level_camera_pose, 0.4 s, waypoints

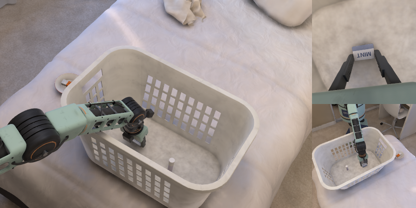R 47 1398 915, 13 98 18, 83 -1 -55, 49. Camera 1423, 7 79 61, 100 -8 0
R512849479513598518583499445049

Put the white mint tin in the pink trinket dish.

R507811483513598518584499445039
